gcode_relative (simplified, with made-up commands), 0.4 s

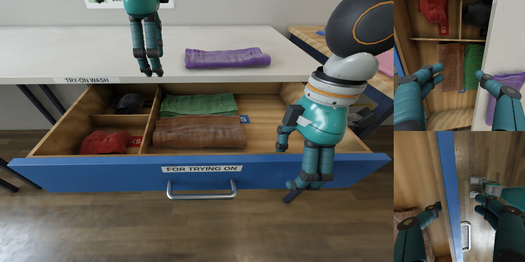R 356 -181 776, -14 0 -99, -99 0 14, 59, tips 0 -39 146, 12 37 146, -12 37 147. L 542 89 909, 15 0 -99, 99 -1 15, 59, tips 0 38 146, 12 -38 147, -12 -37 146. Base. Head 0 46. Camera 189 0 1048, 70 0 -72, 0 -100 0

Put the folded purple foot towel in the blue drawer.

T1 G91 G1 X-16.5 Y0.4 Z0.0 A0.0 B0.0 C0.0 S56.9
T1 M100 (thumb) 0.0 1.8 0.2
T2 G91 G1 X0.0 Y0.0 Z0.0 A0.0 B0.0 C0.0 S58.4
